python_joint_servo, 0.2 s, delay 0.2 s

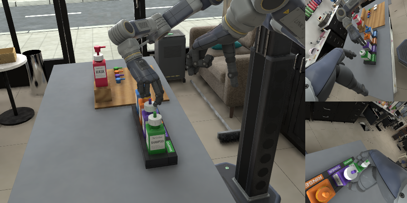R joints -17 70 -51 42 82 -82 -67, 476 187 178, 0 1 -100, -43 90 1, 61, tips 15 9 124, 24 85 125, 6 84 125, -10 40 66, -22 39 59. L joints 85 82 -54 78 110 -108 -59, 381 448 350, 0 0 -100, -48 87 0, 96, tips 15 12 123, 23 -106 124, 6 -106 125, -10 -40 66, -21 -39 60. Torso joints 647. Base. Camera 683 1043 627, -22 -86 -46, -96 26 -3
right.servo_j([-0.294, 1.220, -0.894, 0.725, 1.430, -1.436, -1.172])
right.gripper.move(0.061)
right.move_thumb(0.015, 0.009, 0.124)
right.move_index(0.024, 0.085, 0.125)
right.move_middle(0.006, 0.084, 0.125)
right.move_ring(-0.010, 0.040, 0.066)
right.move_little(-0.022, 0.039, 0.059)
left.servo_j([1.484, 1.432, -0.949, 1.359, 1.921, -1.879, -1.035])
left.gripper.move(0.096)
left.move_thumb(0.015, 0.012, 0.123)
left.move_index(0.023, -0.106, 0.124)
left.move_middle(0.006, -0.106, 0.125)
left.move_ring(-0.010, -0.040, 0.066)
left.move_little(-0.021, -0.039, 0.060)
torso.move(0.647)
base.move(0.000, 0.000, 0.000)

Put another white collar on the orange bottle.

right.servo_j([-0.056, 1.166, -0.919, 1.056, 1.442, -1.539, -1.035])
right.move_little(-0.021, 0.039, 0.059)
left.move_middle(0.005, -0.106, 0.125)
left.move_little(-0.021, -0.039, 0.061)
